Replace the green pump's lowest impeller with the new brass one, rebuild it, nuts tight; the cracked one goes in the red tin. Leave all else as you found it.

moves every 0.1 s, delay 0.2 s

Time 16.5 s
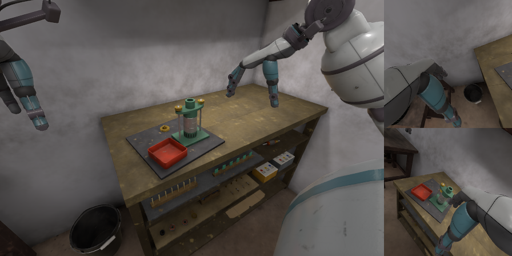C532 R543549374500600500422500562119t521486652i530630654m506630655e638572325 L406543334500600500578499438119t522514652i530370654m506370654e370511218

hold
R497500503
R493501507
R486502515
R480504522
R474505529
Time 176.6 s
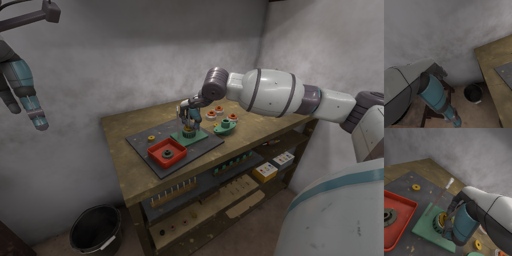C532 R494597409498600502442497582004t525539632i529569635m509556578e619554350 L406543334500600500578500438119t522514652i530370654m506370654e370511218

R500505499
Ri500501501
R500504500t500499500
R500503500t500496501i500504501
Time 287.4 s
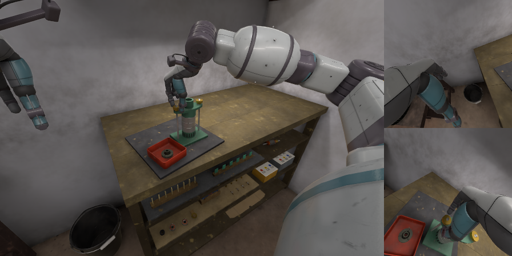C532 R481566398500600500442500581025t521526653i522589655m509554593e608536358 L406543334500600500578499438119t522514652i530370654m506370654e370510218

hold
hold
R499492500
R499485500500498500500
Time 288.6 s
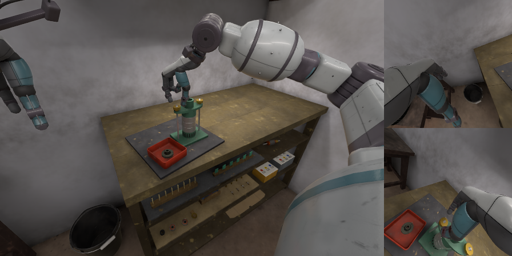C532 R481561399500600500416500554025t521526653i522589655m509554593e610538357 L406543334500600500578499438119t522514652i530370654m506370654e371510218

R501499500500482500500
R501499500500483500500
R500498500500487500500
R500499500499491500500
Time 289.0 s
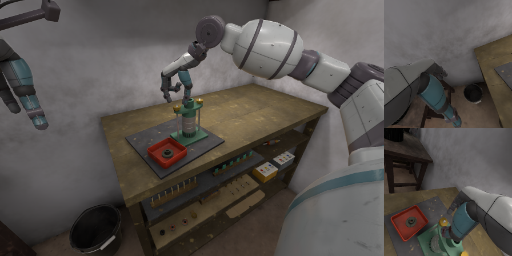C532 R482560398500600500406500533025t521526653i522589655m509554593e610538357 L406543334500600500578499438119t522514652i530370654m506370654e371510218

R500500500499495500500
hold
hold
hold
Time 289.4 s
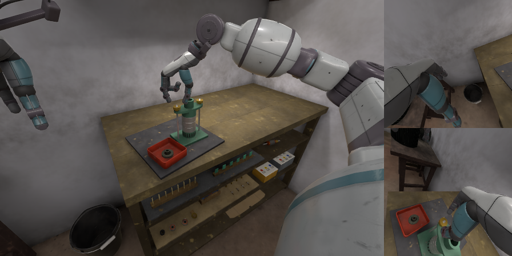C532 R481560398500600500402500522025t521526653i522589655m509554593e609537358 L406543334500600500578499438119t522514652i530370654m506370654e371510218

hold
hold
R501500500
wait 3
Rt500499500i500502500m500500501
Rt500490502i501512502m499502514
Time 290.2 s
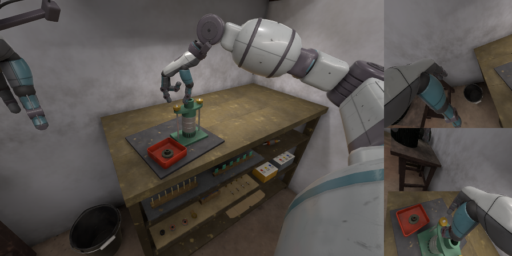C532 R482560398500600500402500522025t521526653i522589655m509554593e609537358 L406543334500600500578499438119t522514652i530370654m506370654e371510218

Rt500476503i504525502m498517541
Rt500466500i508533500m498550557
Rt500470497i510527497m501566547
Ri508516497m502559521
Ri504507498m502534503
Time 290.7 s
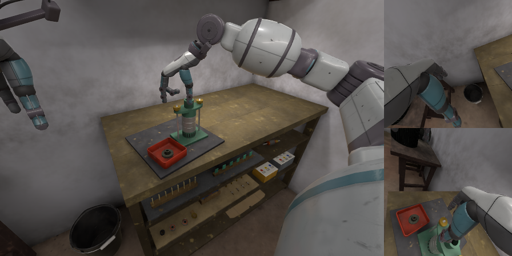C532 R482560398500600500402500522067t521504656i526613657m507569633e609537358 L406543334500600500578499438119t522514652i530370654m506370654e371510218

hold
hold
R500503500t500504501i501500500m500499500
R499505500t500508501i501498500m500495500
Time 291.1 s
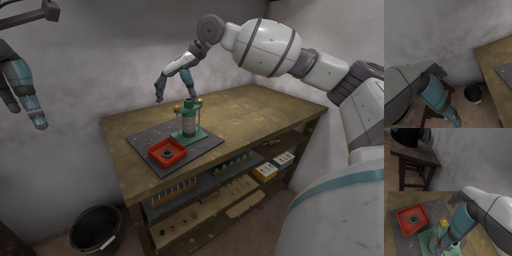C532 R482560398500600500402500522119t521487652i533627654m509629655e609537358 L406543334500600500578499438119t522514652i530370654m506370654e371510218

R499507499t500511501i500494500m500491500
R499506499t500511500i500492499m500490500
R500506500t500511500m500489500
R500506500t500511500i500495499m500489500
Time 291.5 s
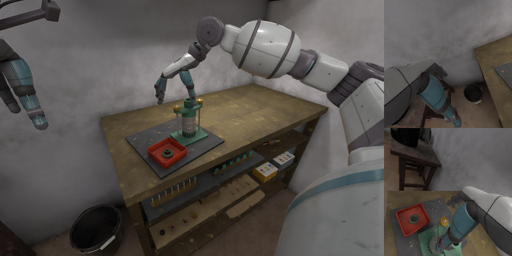C532 R481562398500600500402500522109t521494653i534622656m509625654e609538358 L406543334500600500578499438119t522514652i530370654m506370654e371510218

R500506500t500511500i500493500m500489500
R500506500t500511500i500490500m500489500
R500506500t500511500i500489500m500489500
R500506499t500510500i500489500m500489500
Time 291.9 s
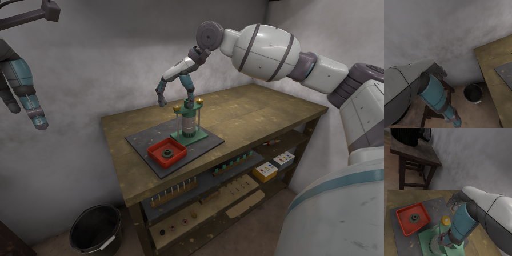C532 R481564398500600500402500522084t521508653i533613655m509611654e610539357 L406543334500600500578499438119t522514652i530370654m506370654e371510218

Rt500509500i500489500m500489500
R500501500t500508500i500489500m501488500
Rt500508500i500489500m501494500
Rt500502500i500495500m500495500
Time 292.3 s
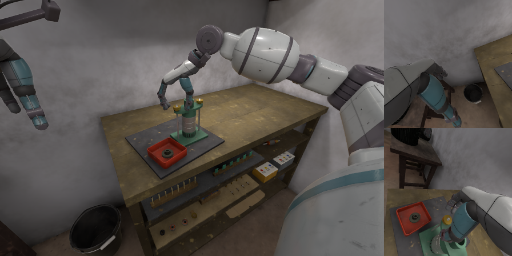C532 R481566398500600500402500522055t521521653i533598655m509596655e610539357 L406543334500600500578499438119t522514652i530370654m506370654e371510218

Rt500502500i500495500m500497500
Rt500503500i500496500m500496500
Ri500494500m500495500
Rt500504500i500494500m500495500
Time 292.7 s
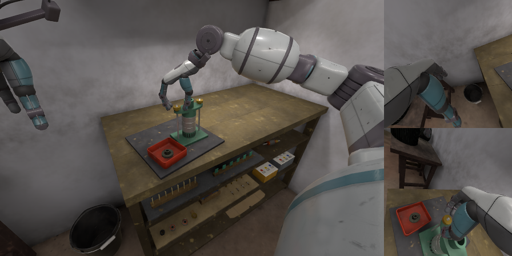C532 R481566398500600500402500522043t521526653i533589655m509589655e610539357 L406543334500600500578499438119t522514652i530370654m506370654e371510218

Rt500504500i500494500m500495500
Rt500505500i500494500m500495500
Rt500505500i500494500m500495500
Rt500505500i500494500m500495500
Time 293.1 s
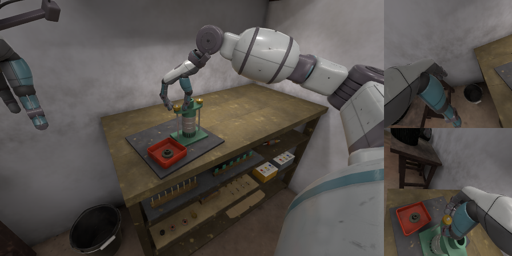C532 R481566398500600500402500522033t521530653i533583655m509583655e610539357 L406543334500600500578499438119t522514652i530370654m506370654e371510218

Rt500505500i500499500m500495500
Rt500500499i500500499m500495500
Rt501510498i499493498m500496498
Rt502519495i499487497m499492496
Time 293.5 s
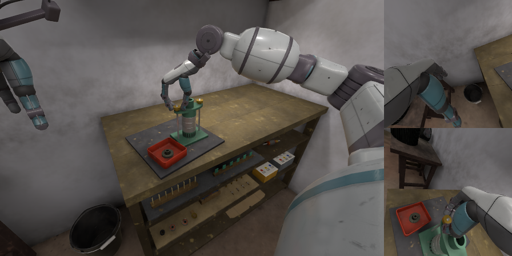C532 R481566398500600500402500522024t521534654i534579655m509578655e610539357 L406543334500600500578499438119t522514652i530370654m506370654e371510218

Rt502525493i498485496m499490495
Rt502521494i498487496m499491496
Rt502521494i498486496
hold
hold
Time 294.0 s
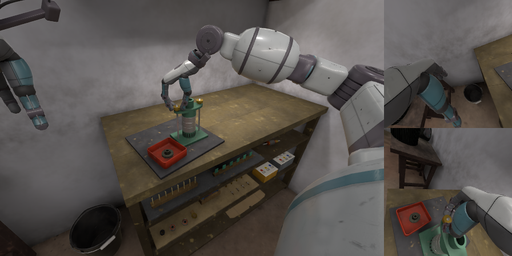C532 R481566398500600500402500522020t521536653i534578655m509576654e610539357 L406543334500600500578499438119t522514652i530370654m506370654e371510218

R500500500500503500500
R500500500500511500500t503522493m500491496
R500500500500517500500t503524492i497486495m500490496
R500500500500520500500t504526492i496485495m500489496
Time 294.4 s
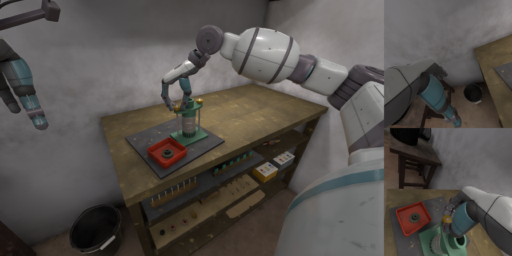C532 R481566398500600500403500524020t521536653i535577655m508576654e610540357 L406543334500600500578499438119t522514652i530370654m506370654e371510218

R500500500500520500500t505527491m499488495
R500500500501520499500t506527491i496485495
R500500501501520499500t508530490i497484494m499486494
R500500501500520500500t510530490
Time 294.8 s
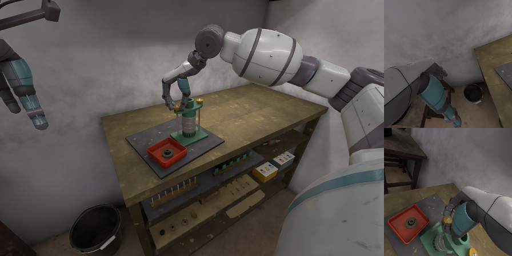C532 R481566398499600499413500548019t518537653i534575655m509577654e611541357 L406543334500600500578499438119t522514652i530370654m506370654e371510218

R501500501500518500500
R500500501500513499500
R500500501500509499500t513529490
R500500500500500500500
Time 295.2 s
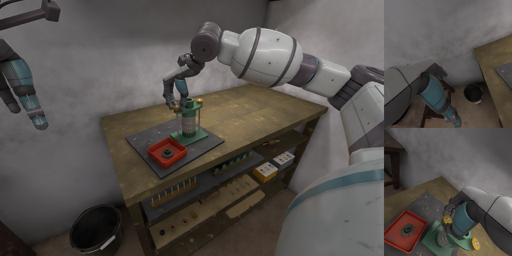C532 R481566398499600500431500572017t515538652i536575655m509576654e610539357 L406543334500600500578499438119t522514652i530370654m506370654e371510218

Rt516530489
hold
hold
Rt516529490i495483494
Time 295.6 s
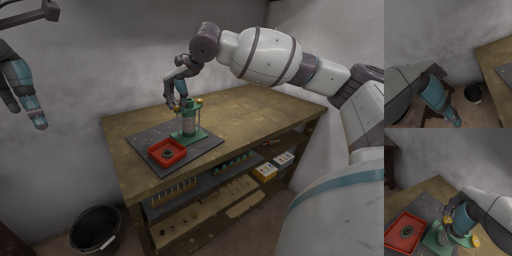C532 R481566398499600500431500573017t515538652i536575655m509576654e610539357 L406543334500600500578499438119t522514652i530370654m506370654e370510218

Rt515527491i496484494m499488495
Rt507512497i498493498m500495498
Rt499500500i501500500m501500500
Rt500499500i500501500m500501500
hold
Rt501500500i499501500m500501500
Rt501499500i499502500m500502500
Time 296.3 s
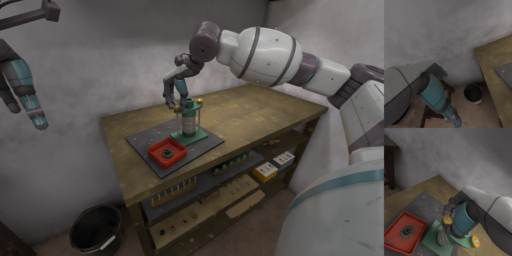C532 R481566398500600500432500573022t514535653i536577655m509577654e610539357 L406543334500600500578499438119t522514652i530370654m506370654e371510218

Rt502495500i499507500m500506500
Rt505491500i499511499m500511500
Rt506492500i498510499m500509500
Rt505497500i499505499m500505500
Ri499501500
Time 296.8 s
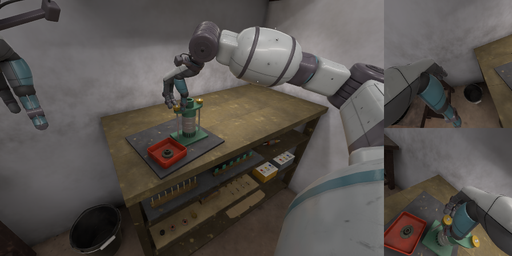C532 R481566398500600499432500573039t518528653i535587654m509587654e610539357 L406543334500600500578499438119t522514652i530370654m506370654e371510218

R500493500
R500483500
R504474503
R509472507500499500500i500499500
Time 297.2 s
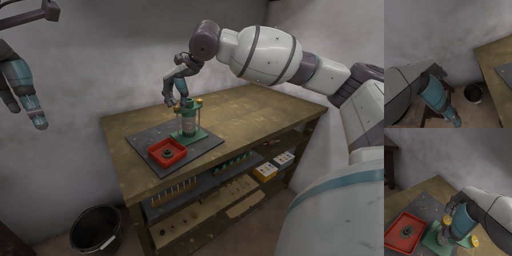C532 R481565398500600499432500573040t521528653i534588654m509588654e610538357 L406543334500600500578499438119t522514652i530370654m506370654e370510218

R511479509500495500500
R512488509500489500500
R515495511500484500500
R520497514500482500500
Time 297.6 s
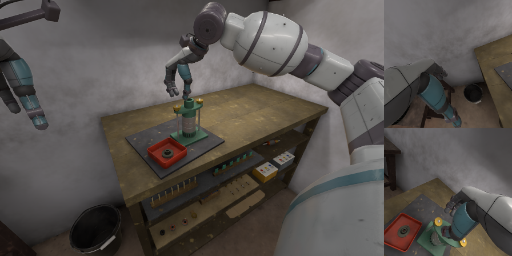C532 R485555401500600500428500570039t521528653i534587654m509588654e610537358 L406543334500600500578499438119t522514652i530370654m506370654e371510218

R524498518500482500500
R525498519500481500500
R524498517500481500500
R521499515500482500500
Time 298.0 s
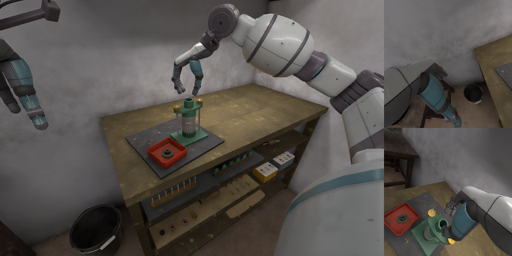C532 R493553407500600500413500549039t521528653i534587654m509588654e613543355 L406543334500600500578499438119t522514652i530370654m506370654e370510218

R517503513500485499500
R514507511500489499500
R511513507500493499500
R507518504
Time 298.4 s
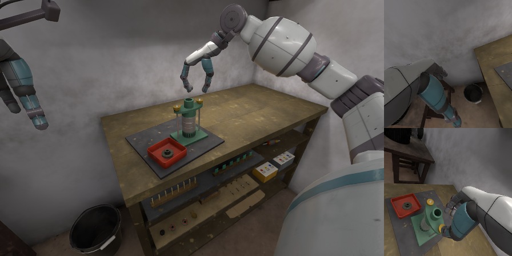C532 R502554413500600500403500526039t521528653i534587654m509588654e614546355 L406543334500600500578499438119t522514652i530370654m506370654e370510218

R503515502500500500500
R501507501
hold
hold
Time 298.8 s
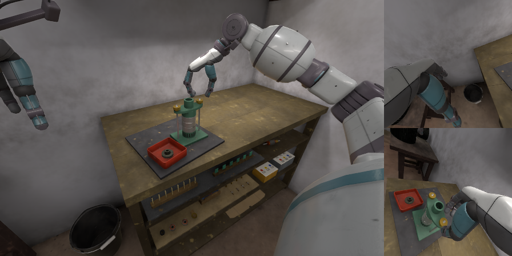C532 R505560415500600500403500522039t521528653i534587654m509588654e615550353 L406543334500600500578499438119t522514652i530370654m506370654e370510218

hold
R500506500
R499513500
R499516500
R500514500
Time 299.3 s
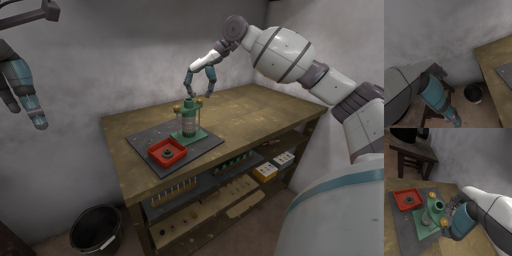C532 R505561415500600500403500522039t521528653i534587654m509588654e615550353 L406543334500600500578499438119t522514652i530370654m506370654e371510218

R500509500
hold
hold
R500500499
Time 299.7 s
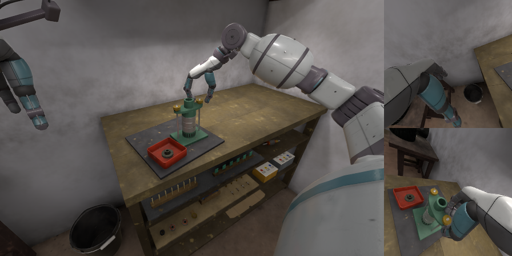C532 R504566415500600500403500523039t521528653i533587654m509588654e616553352 L406543334500600500578499438119t522514652i530370654m506370654e371510218

Rm500499500
Rt500503500i500496500m500495500
hold
Rm500495500
Rt500503501i500496500m500495500
Ri500496500m500495500
Rt500503500i500496500m500495500
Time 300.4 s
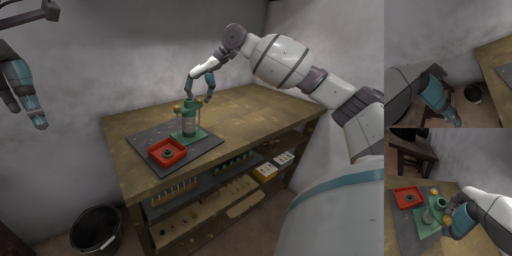C532 R504566415500600500403500523032t521531653i533584654m509583654e616553352 L406543334500600500578499438119t522514652i530370654m506370654e371510218

Rt500505500i501496500m500495500
Rt500505500i501496500m500499500
Rt500499500i500495500m500501500
Rt500505499i500498500m500497499
Rt501517495i499493497m500491496
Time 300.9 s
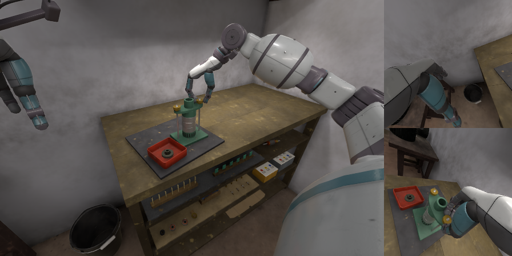C532 R504566415500600500403500523024t521534654i534579655m509578655e616553352 L406543334500600500578499438119t522514652i530370654m506370654e371510218

Rt503528491i498488495m499486494
Rt503530490i498486495m499486494
hold
hold
hold
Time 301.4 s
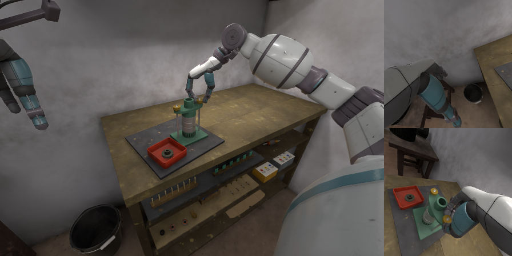C532 R504566415500600500403500523020t521537653i534578654m508575654e616553352 L406543334500600500578499438119t522514652i530370654m506370654e370510218

R500499499500501500500i498486495
R500499499500508500500
R499500499500515500500e503504497
R499499499501519500500
R500499500501520500500
R499500500500521500500
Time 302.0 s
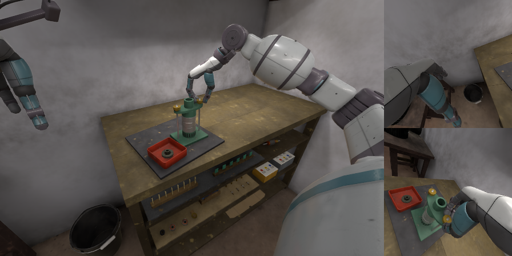C532 R504567415500600499406500533019t520537653i534578654m508575654e617554352 L406543334500600500578499438119t522514652i530370654m506370654e370510218

R499500500500521500500
R499499500500520500500t506526492i498488497m500489496
R499499500501520500500t507529490i498487496m500487495
R499500500501520500500
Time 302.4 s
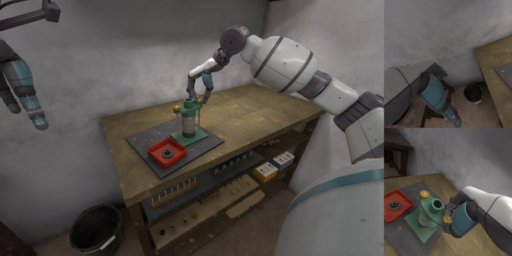C532 R504567415500600499421500562019t519537653i534578654m508575654e618556351 L406543334500600500578499438119t522514652i530370654m506370654e370511218

R499500501500520500500
R499500501500520499500
R499500501500521499500
R499500501501521500500
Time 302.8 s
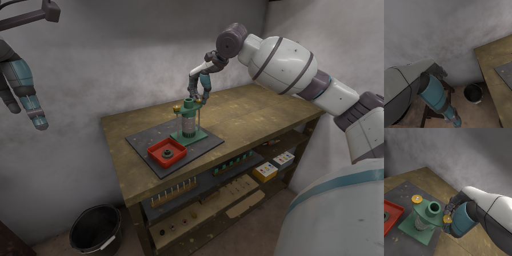C532 R504567415500600500439500579019t520537653i534577654m509575654e617556351 L406543334500600500578499438119t522514652i530370654m506370654e370511218

R500500501501521500500
R500500501500521499500
R499500501500521499500
R499500502500520499500
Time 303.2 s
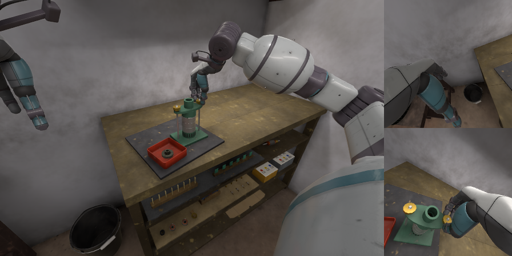C532 R504566415500600500465500594019t519537653i534577654m509576654e616552353 L406543334500600500578499438119t522514652i530370654m506370654e370511218

R500500502500520500500t509530490i497488496
R500500502500521500500
R500500502500520499500
R500500502500513499500
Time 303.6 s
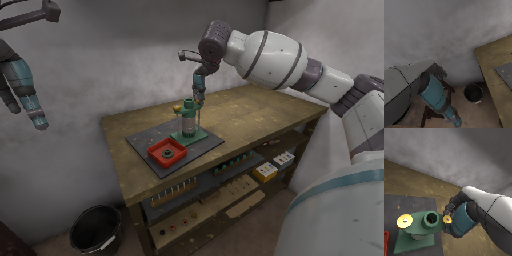C532 R504566415500600500497500600019t519536653i534576654m509576654e612542356 L406543334500600500578499438119t522514652i530370654m506370654e370511218

hold
hold
R500500500500500500500
hold
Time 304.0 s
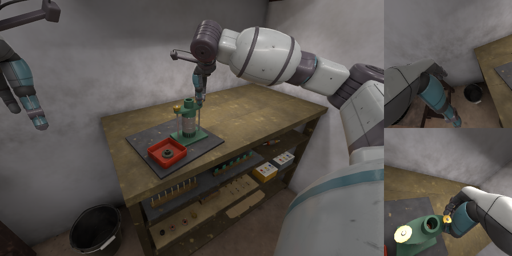C532 R505566415500600500512500599019t522536653i534577654m509575654e610539358 L406543334500600500578499438119t522514652i530370654m506370654e371511218

R500500501
hold
R500500500
hold
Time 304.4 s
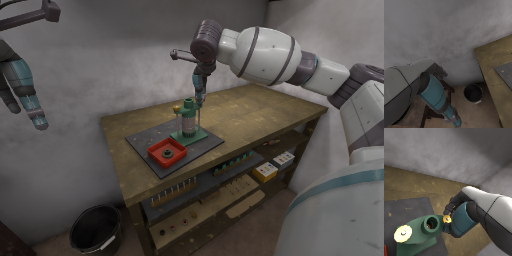C532 R505566415500600500512500599019t522536653i534577654m509575654e610539357 L406543334500600500578499438119t522514652i530370654m506370654e370511218

hold
hold
Rt505528490m499489495
R500500501t502514496i499494498m500494498
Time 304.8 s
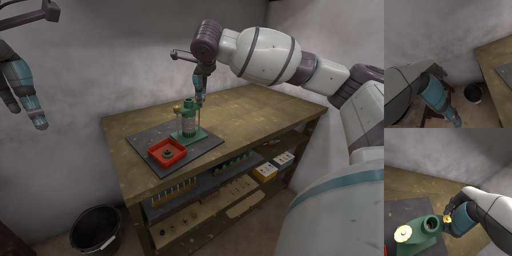C532 R505566414500600500512500599019t523536653i534578654m509575654e610539357 L406543334500600500578499438119t522514652i530370654m506370654e370511218

R500500502500501500500t499500500i500500501m501500500
Rt500499500i500501500m500501500
Ri500501500
Rt501501500i500501500m500501500
R499501501500497500500t501500500i500502500m500502500
R499501500500480500500t501497500i500505500m500507500
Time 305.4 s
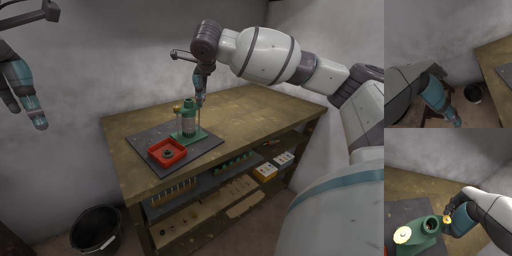C532 R505566415500600500512500599024t522533654i534579654m509576654e610538358 L406543334500600500578499438119t522514652i530370654m506370654e370511218

R500500500500461500500t500494499i500509500m500513500
R501500500500452501500t499494499i500507500m500512500
R501500500500451501500t499497500m500506500
R500500500500451501500t499500500
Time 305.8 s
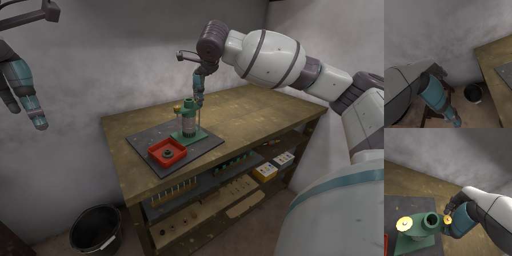C532 R504566415501600500476501597036t523529653i534585654m509585654e615550353 L406543334501600500578499438119t522514652i530370654m506370654e371511218

R500500500500451501500m500498500
R500499500499452502500
R500500500499452502500m500499500
R500499500499465501500
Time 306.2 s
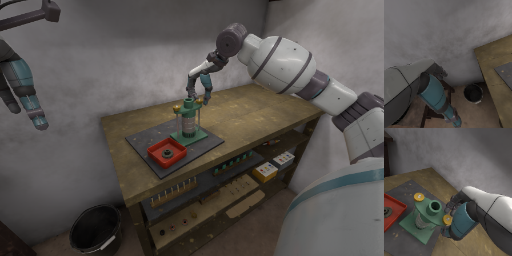C532 R504567415502600500424501565040t522528653i534588654m509588654e617557351 L406543334500600500578499438119t522514652i530370654m506370654e370511218

hold
R500499500500497501500
hold
R500500499500500500500
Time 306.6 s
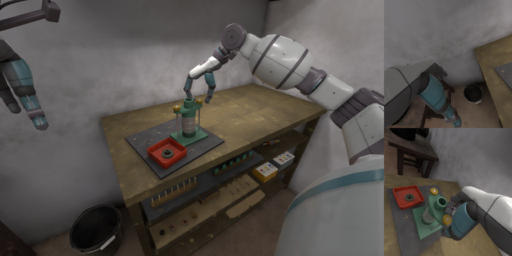C532 R504567415501600500403501523039t521528653i534588654m509587654e616554352 L406543334500600500578499438119t522514652i530370654m506370654e371510218

Rt500504500i500496500m500496500
Rt500505500m500495500
R500500500i500496500m500495500
Rt500504500i500495500m500495500
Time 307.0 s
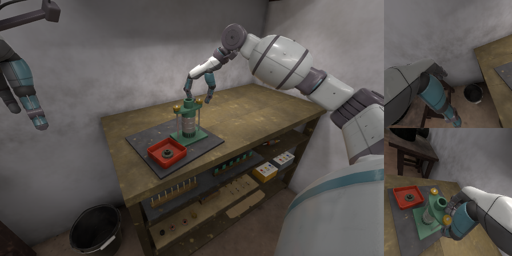C532 R504567415500600500403500523038t522528653i534587654m509587654e616554353 L406543334500600500578499438119t522514652i530370654m506370654e370510218

Rt500503500i500495500m500495500
Rt500504500i500495500m500495500
Rt500504500i500495500m500495500
Rt499500500i500495500m500499500
